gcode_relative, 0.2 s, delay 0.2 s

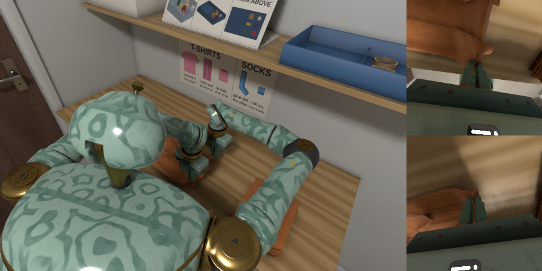R 536 -122 81, 0 -2 -100, -42 -91 1, 8. L 402 -67 82, 0 0 -100, -43 -90 0, 8. Base. Camera -62 -212 732, 72 17 -67, 27 -96 4

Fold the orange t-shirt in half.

T1 G91 G1 X4.0 Y8.7 Z10.2 A0.0 B0.0 C0.0 S6.5
T2 G91 G1 X3.2 Y8.7 Z10.7 A0.0 B0.0 C0.0 S6.2
